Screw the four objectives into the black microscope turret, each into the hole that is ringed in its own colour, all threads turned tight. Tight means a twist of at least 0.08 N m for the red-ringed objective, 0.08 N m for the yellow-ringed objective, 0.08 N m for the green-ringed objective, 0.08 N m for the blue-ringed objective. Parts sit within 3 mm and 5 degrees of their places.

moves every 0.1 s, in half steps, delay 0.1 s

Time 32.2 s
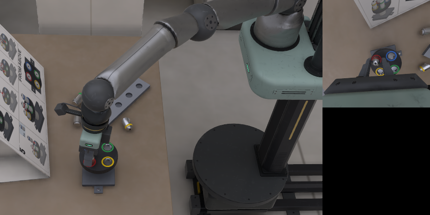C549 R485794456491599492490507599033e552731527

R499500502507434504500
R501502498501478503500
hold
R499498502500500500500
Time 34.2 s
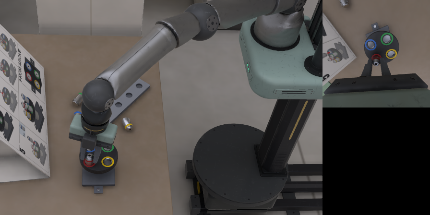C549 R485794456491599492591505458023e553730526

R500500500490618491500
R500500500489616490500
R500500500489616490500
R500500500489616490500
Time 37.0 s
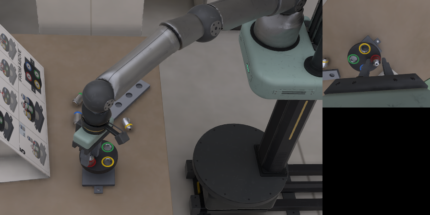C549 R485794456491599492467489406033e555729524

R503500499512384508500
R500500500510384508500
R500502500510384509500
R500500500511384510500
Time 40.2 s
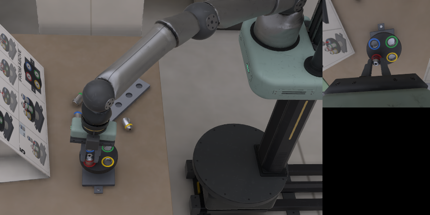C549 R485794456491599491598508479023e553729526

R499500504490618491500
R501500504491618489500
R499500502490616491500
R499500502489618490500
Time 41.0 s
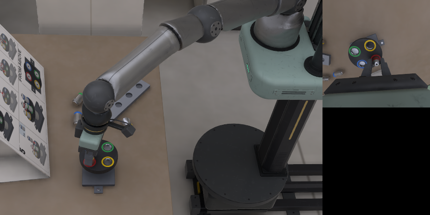C549 R485794456491599492460490409024e555730524

R499500502489620490500
R499502504488620492500
R499502502488618492500
R500502500489618490500e497498501
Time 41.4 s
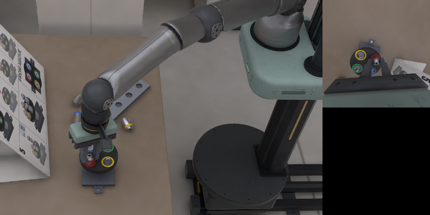C549 R485794457491599492404489475024e556728523

R501502498489618490500
R498502499490610492500
R498502499495568496500
R499502497498526499500
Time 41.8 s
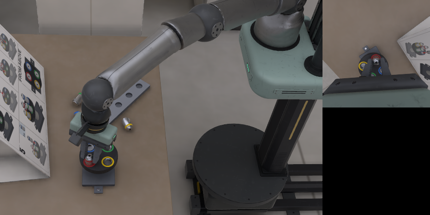C549 R485794456492599492411496546023e556728523

hold
R498502499
R498502499500500500511
hold
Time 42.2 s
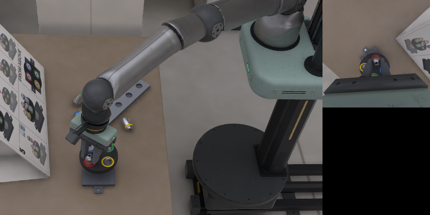C549 R485794456492599492412497548033e556728523

hold
hold
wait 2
R500498500503472503500
R500498500504442506500
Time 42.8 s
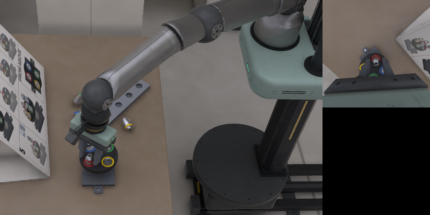C549 R485794456491599492411496546034e556729523

R500500500508416509500
R500500500510396509500
R501500498510388509500
R500500500510386509500
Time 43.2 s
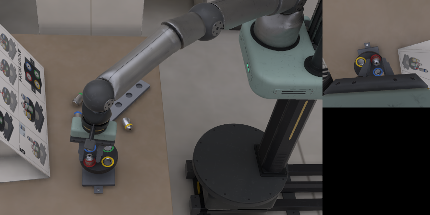C549 R485794456491599492403489479034e555728524

R500498500511386510500
R500500500511386510500
R500502500510386508500
R500500500510384508500
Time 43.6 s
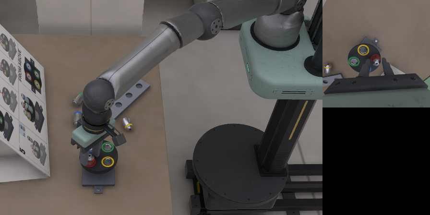C549 R485794456491599491455488411034e555728525

R500500500511384510500
R502500501510394509500
R500500500506434506500
hold
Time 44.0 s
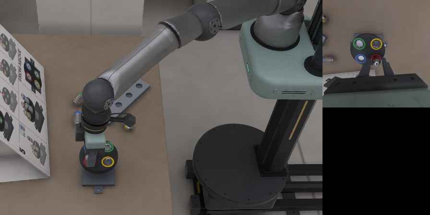C549 R485794456491599491533495406034e554729525

hold
hold
R499500502497526497481
R502500501494556494500
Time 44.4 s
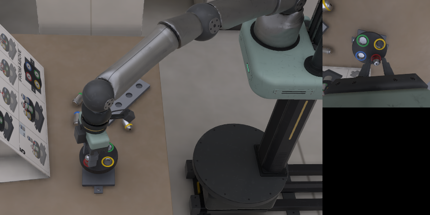C549 R485794456491599492535495406034e554729525

R499500502492584493500
R499500502490606491500e497500501
R499500502490614491500
R497500501489616490500
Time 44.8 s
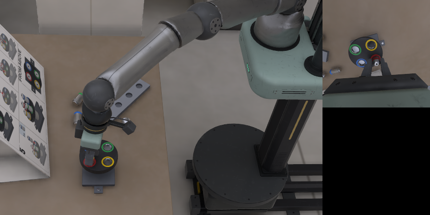C549 R486794456491599492468489406024e555728525

R497502503489618490500
R497502503490616491500
R501502503490616491500
R502502501488616492500
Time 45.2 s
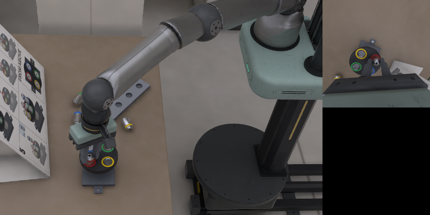C549 R485794456491599492407489465024e555728524

R500504500488618492500
R500504500490608491500
R499502497494568494500
hold
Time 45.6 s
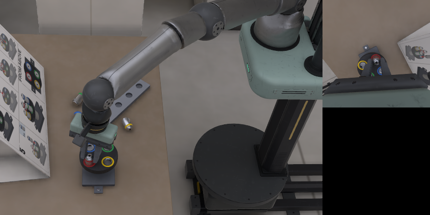C549 R485794456491599492410496543023e556728523

R498502499
hold
R498502499501502503511
hold
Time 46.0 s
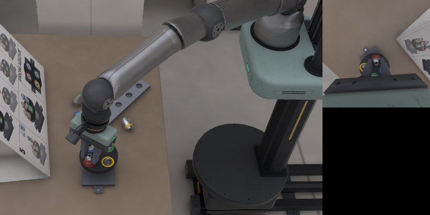C549 R485794456491599492412496548027e556727523

R500502500500500500500
R500500500
hold
hold
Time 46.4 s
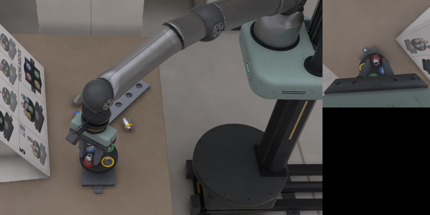C549 R485795456491599492412496548034e556728523

hold
R500486500
R501468503499498502500
R505442510498490506500
R509430518496480511500e510392539
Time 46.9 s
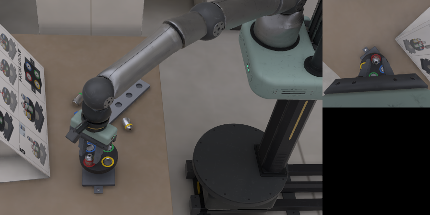C549 R486790457490599491412495546034e557720525

R515450526492478516500e517378552
R518484533489480520500
R521498539489482522500
R520500540491482522500
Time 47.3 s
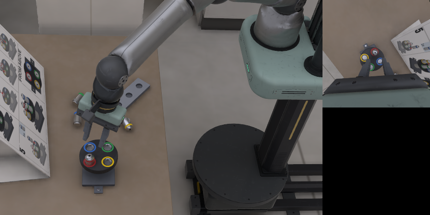C549 R489781463479596483407485533034e562695536

R527502547494478523500
R539512568503470528500
R549520588520466530500
R553528593546466515500
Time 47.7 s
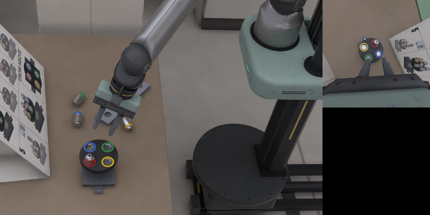C549 R496783476464590477407466514034e573679543

R549536588570470500500
R541540579582476487500
R537542567583482479500e485554444
R528550556580486476500e472576438
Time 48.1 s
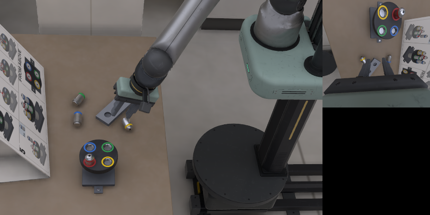C549 R506790494467593515407471476034e575683535

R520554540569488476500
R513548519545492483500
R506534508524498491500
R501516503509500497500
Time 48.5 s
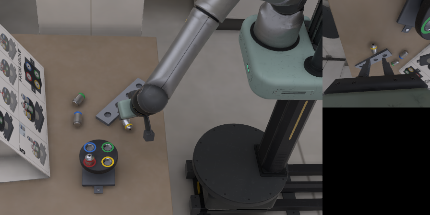C549 R510800501477583551408498462034e571697524

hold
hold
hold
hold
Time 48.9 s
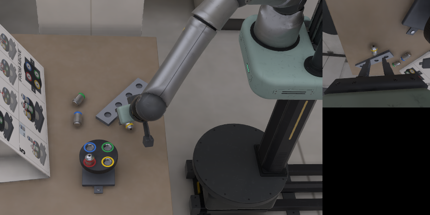C549 R510802501478582553408499462034e571698524

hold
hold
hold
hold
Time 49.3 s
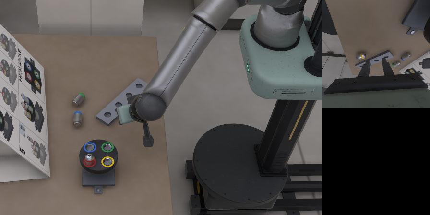C549 R510802501478582552408499462034e571698524

hold
R501500503496510501508
R504500506491524501500
R508500513485544501500
